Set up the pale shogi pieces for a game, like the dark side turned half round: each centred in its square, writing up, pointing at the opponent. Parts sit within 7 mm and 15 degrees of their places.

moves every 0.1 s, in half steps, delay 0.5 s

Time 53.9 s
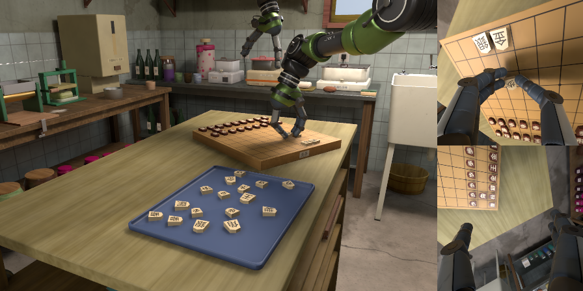C518 R537524573478596515430474566126t500425646i512574647m488574647e607450526 L554574508519597513406521473014t500517645i512486646m488484646e592489429

hold
hold
L499498496
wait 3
Lm500503499
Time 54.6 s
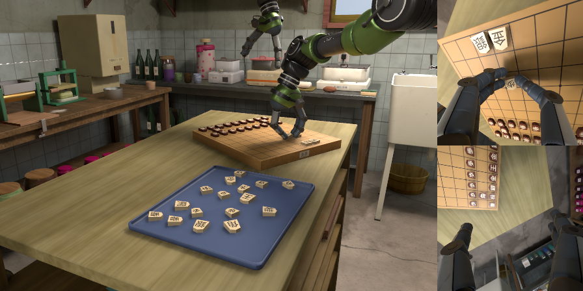C518 R537524573478596515430474566126t500425646i512574647m488574647e607450526 L554574508518597513406521473014t500516645i512486646m488484646e592489429

Lt500499500m500501500
L502498499500498500500t500501500i500499500m500499500
Lt500502500i500497500m500498500
L502488499t500504500i500496500m500497500
L501476494t500505500i500495500m500496500
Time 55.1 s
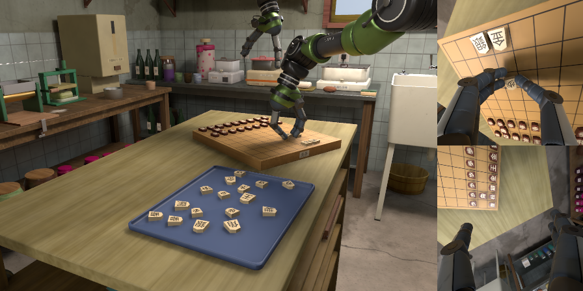C518 R537524573478596515430474566126t500425646i512574647m488574647e607450526 L554574508518597513406521473014t500516645i512486646m488484646e592489429

L498464487501496502500
L492460476500488503500i500497501
L482470456498476504500t500501500i500498501
L472484436495462504500i500498501
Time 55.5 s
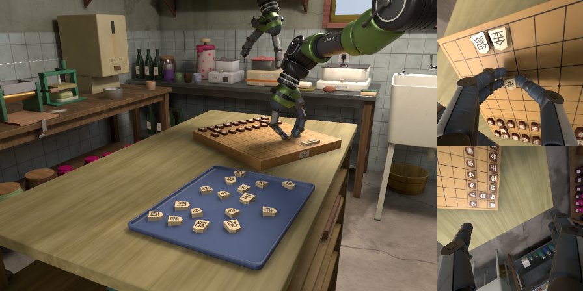C518 R537524573478596515430474566126t500425646i512574647m488574647e607450526 L554574508518597513406521472017t500518645i512485646m488482647e592489429

L461496412495446504500
L452500396494434505500
L446502381495422506500
L442502373493416508500
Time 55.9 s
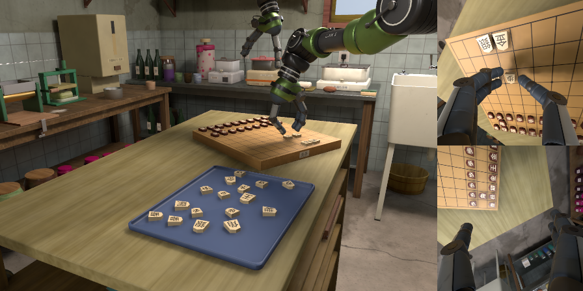C518 R537524573478596515430474566126t500425646i512574647m488574647e607450526 L553569506517598514407520469025t500522646i512480646m488479647e593490426

L442502369495412506500
L440500370494410505500
L440500370495408504500
L440500370497406502500
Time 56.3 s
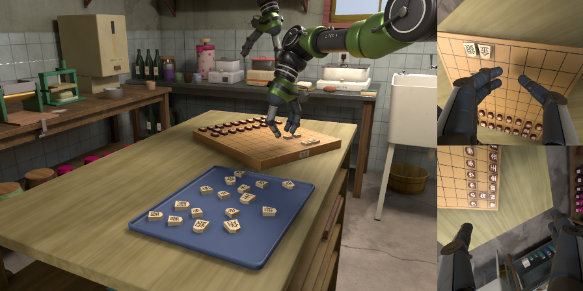C518 R537524573478596515430474566126t500425646i512574647m488574647e607450526 L546568491510598515422517440026t500522646i512479647m488479647e594493418

L442500373497408500500
L446502381496412498500
L452514396494422495500
L458528411494434492500
